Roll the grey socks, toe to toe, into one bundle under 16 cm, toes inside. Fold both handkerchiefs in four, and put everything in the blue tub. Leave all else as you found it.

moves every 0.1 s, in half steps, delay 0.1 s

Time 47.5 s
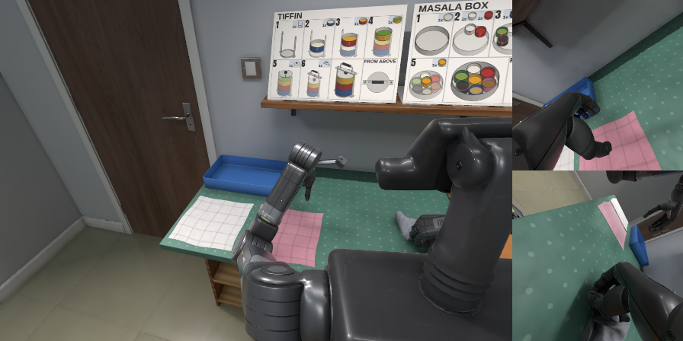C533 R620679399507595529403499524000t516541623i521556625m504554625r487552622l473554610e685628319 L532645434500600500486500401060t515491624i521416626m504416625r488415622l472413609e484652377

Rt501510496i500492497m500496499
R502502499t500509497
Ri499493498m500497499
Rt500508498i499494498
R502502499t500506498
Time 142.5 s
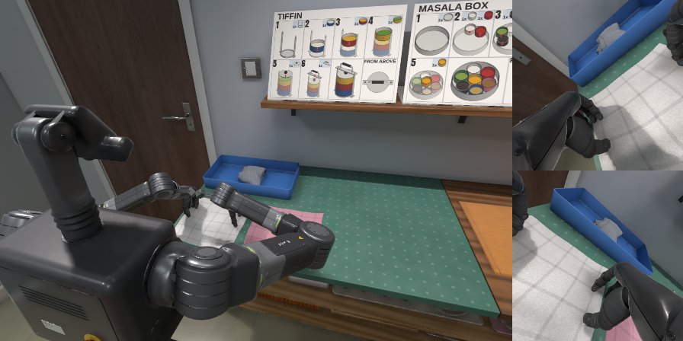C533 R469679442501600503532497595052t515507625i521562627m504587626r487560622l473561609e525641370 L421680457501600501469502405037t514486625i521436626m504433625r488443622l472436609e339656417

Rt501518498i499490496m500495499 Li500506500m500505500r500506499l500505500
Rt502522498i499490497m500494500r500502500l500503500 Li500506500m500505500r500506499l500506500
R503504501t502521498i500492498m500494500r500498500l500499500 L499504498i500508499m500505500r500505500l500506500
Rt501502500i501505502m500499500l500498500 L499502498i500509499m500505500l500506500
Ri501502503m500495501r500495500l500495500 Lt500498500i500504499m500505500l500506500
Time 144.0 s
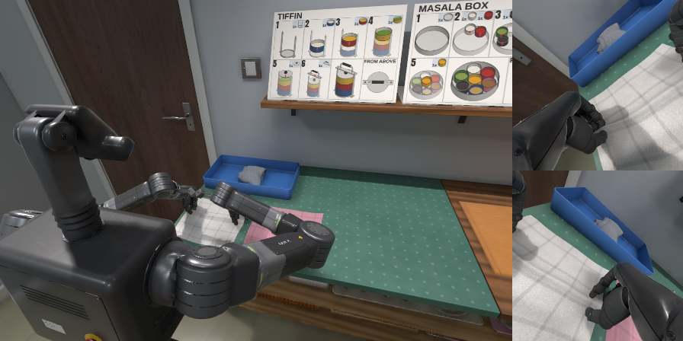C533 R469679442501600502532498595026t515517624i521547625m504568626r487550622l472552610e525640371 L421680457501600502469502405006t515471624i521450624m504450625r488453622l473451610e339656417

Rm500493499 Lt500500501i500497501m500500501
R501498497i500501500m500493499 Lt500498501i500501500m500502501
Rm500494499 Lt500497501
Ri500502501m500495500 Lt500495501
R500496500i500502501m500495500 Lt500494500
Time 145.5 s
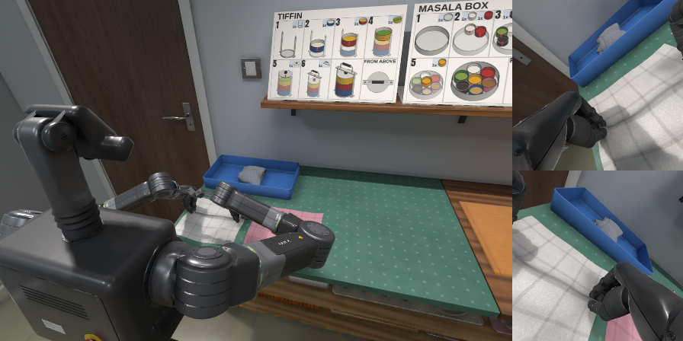C533 R469679442501600502532498595001t515532625i521547625m504548626r487548622l473550609e525640371 L421679457501600502469502405000t516466625i522453624m504452626r488453622l473451610e339656417

Rt500508500
Rt500506499
Rt500512496i499494498m501496498
Rt501520493i498490496m501493497
Rt502525491i498487495m501492496 Lt501478492
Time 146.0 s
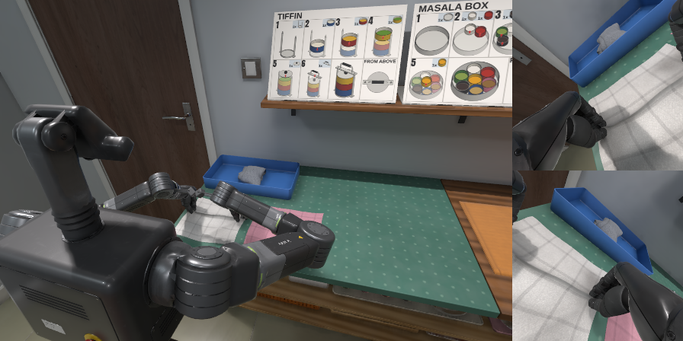C533 R469679442501600502532498595000t515534625i521548625m504548626r487548622l473549610e525640371 L421679457501600502469502405000t516466625i522453624m504452626r488453622l473451610e339656417

R499490498 L502490499502500499500t502477491i497510495
R500478500503500501500 L502476499t502476491m501507496
R500466500504500499500 L500464500i499511495
R502464499504500499500 L499462498503502501500
R501474497 L499474498
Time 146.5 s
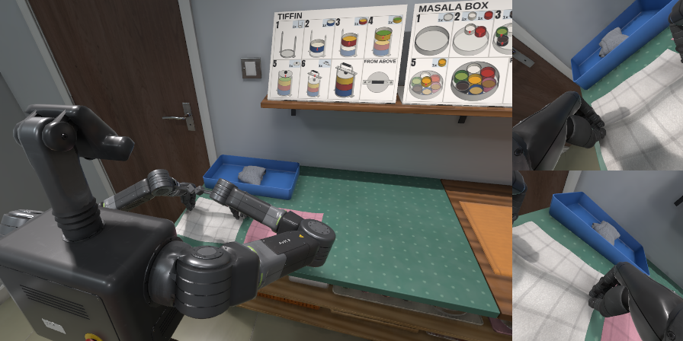C533 R469675442501600503532496595000t516535625i522548625m505549627r487548622l473549610e525639371 L421675458502600503469503405000t515466625i520452625m504453626r488453622l473451610e339655418

R499486498 L499486498502500499500
hold
hold
hold
R503470505506500498500t501524491 L503470505506500498500t501478492
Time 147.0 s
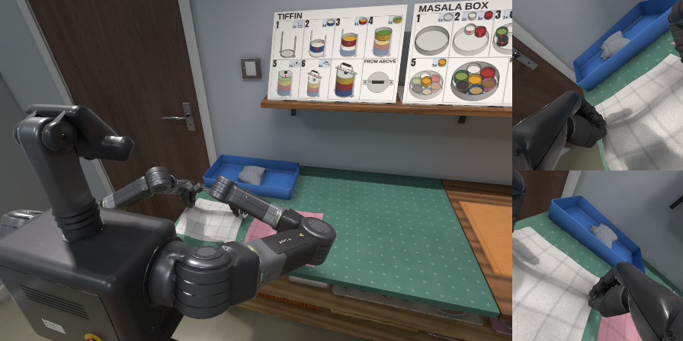C533 R469673442501600504531496595000t516535625i522548625m505549627r487548622l473549610e525638371 L421673458502600504469504405000t517465625i522452625m504454625r488453622l473451610e339654419

R506444513513500494500t501523491i497489495 L506442516514500496500t501479492i498511495m500504498
R511424531519500492500 L512422533520500494500
R513426544519500492500t502522492m500493496e500464519 L517426544520500494500
R516426557520500494500t502522492 L520426556520500494500t500480493
R518428560520498494500 L521430558520500494500t500481493
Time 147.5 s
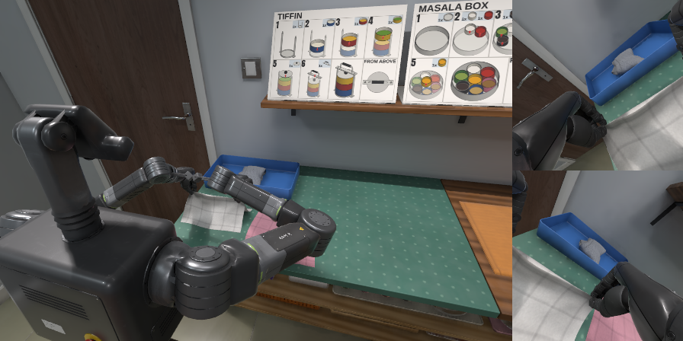C533 R472659449506599516531483594000t514535625i518549625m504548626r487548622l473549610e526633374 L424659465506599516469517406000t517464624i524451625m504456624r488453622l473451610e342650423

R519430562522498493500 L521430558520500494500
R518438556522500493500t503521492 L520438552520500494500i496511495
R508474526517500493500 L510474527517498493500e502492506
R497520495512500497500 L498520494514498496500
R487558466e509532477 L488558464
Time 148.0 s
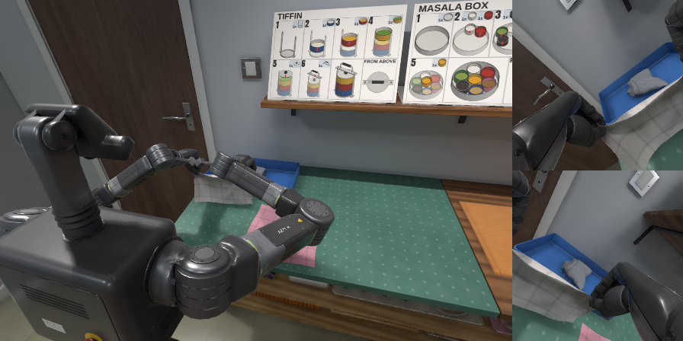C533 R475647461510595531529468590000t514535625i518548625m504548626r487548622l473549610e524628378 L428647477510595531471532410000t516463624i521450625m504455625r488453622l473451610e346644427

R485572452 L484570451
R482574444502500499500 L482576444
R480574441 L481574443t501483494
R479568435502500499500 L480570437502500499500
R478562431503500498500e505538468 L476562432503500498500e459532456
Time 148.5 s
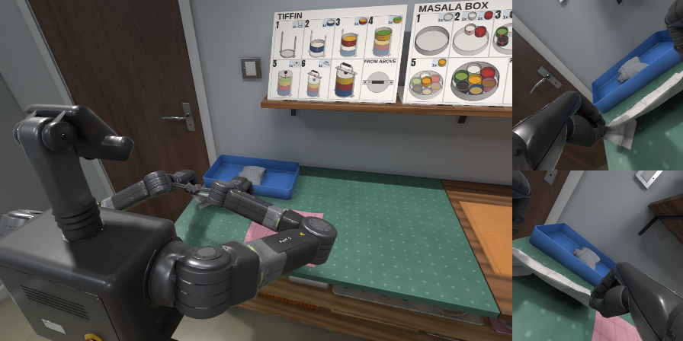C533 R472663451511594533529465589000t514535625i518548625m504548626r487548622l473549610e526637371 L424663466510594533471535411000t516463624i521450625m503455625r488453622l473451610e338654419

R477552429504500499500e502532470 L477552429504500499500e461526459
R477542433504500499500 L477540433504500499500e466522463
R482532444503500498500 L481530443504500499500e473520467
R486524457503500498500 L487524456e478516474
R492512474 L492512474502500499500
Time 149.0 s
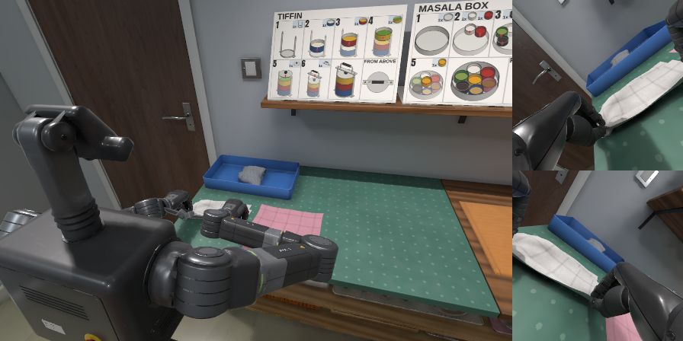C533 R466676435512592537528462588000t514535625i518548625m504548626r487548622l473549610e527646364 L419676450512592537472539412000t516463624i521450625m503455625r488453622l473451610e330661409

hold
L499500498
hold
hold
hold
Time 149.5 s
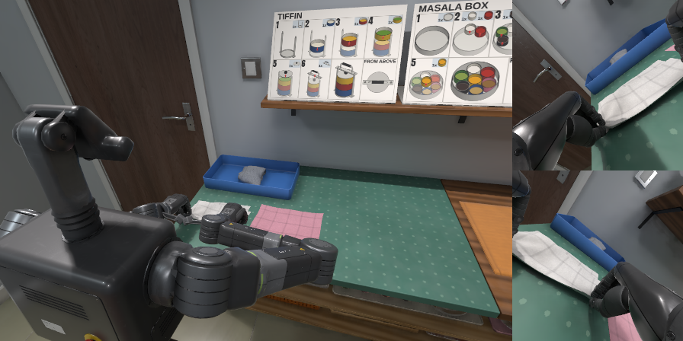C533 R466677432512592537528461588000t514535625i518548625m504548626r487548622l473549610e526647363 L418677448512592537472539412000t515463624i521450625m503455625r488453622l473451610e328662407

hold
hold
hold
hold
R503478512 L503476512
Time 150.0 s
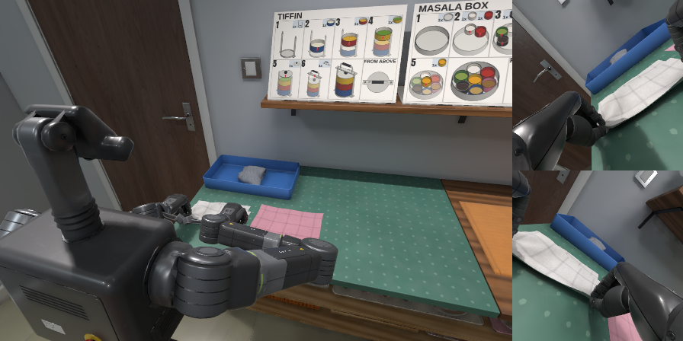C533 R466677432512592537528461588000t514535625i518548625m504548626r487548622l473549610e526647363 L418677448512592537472539412000t515463624i521450625m503455625r488453622l473451610e328662407

R509454528 L508454526
R514436539 L511436538
R516434542 L513434542
R517434544503500501500e507460524 L513432544503500501500e525470541
R517434547 L514434546e525468541
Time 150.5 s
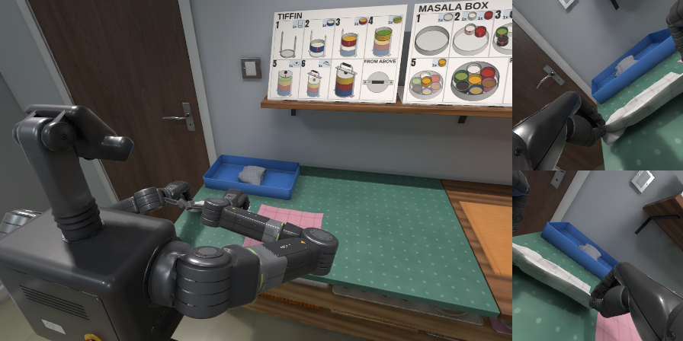C533 R468666440512592537528461588000t514535625i518548625m504548626r487548622l473549610e527642367 L421665456512592537472539412000t515463624i521450625m503455625r488453622l473451610e332658412

R518436548504500499500 L514436551504500499500e524468537
R516438549 L517438551503500498500
R516446549504500499500 L516444549506500498500
R515450548506500498500 L515450548506500498500
R513458542 L512460540
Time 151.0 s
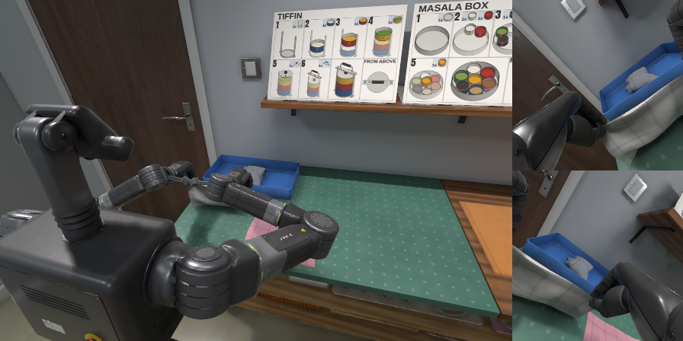C533 R472652453512591539528459587000t515535625i518548625m504548626r487548622l473549610e527634372 L424651468512591540472542414000t515463624i521450625m503455625r488453622l473451610e339651421

R511468531503500498500 L511468531503500498500
R506480516 L506480516
R502490503
hold
hold
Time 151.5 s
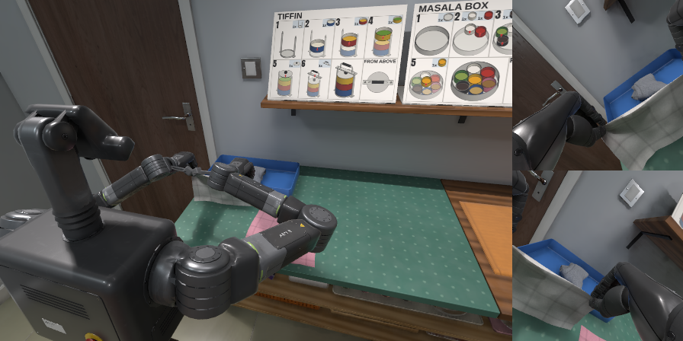C533 R474646458513590541528457586000t515535625i518548625m504548626r487548622l473549610e526631375 L426646474513590541472543414000t515463624i521450625m503455625r488453622l473451610e342648424

hold
hold
hold
hold
hold
